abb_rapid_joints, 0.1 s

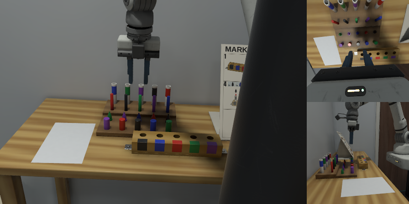R joints -24 24 96 -2 57 27, 565 218 182, 6 0 -100, -4 -100 0, 31. Torso joints 417. Base. Camera -177 219 463, 90 -6 -43, -4 -100 4
MoveAbsJ [-24.0,24.1,95.8,-1.9,56.8,27.3], vmax, fine, tool0;
g_MoveTo 31.4;
Set_torso [417.3];
Set_base [0.0,0.0,0.0];

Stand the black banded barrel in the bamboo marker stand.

MoveAbsJ [-20.5,29.0,88.7,-2.3,57.5,24.5], vmax, fine, tool0;
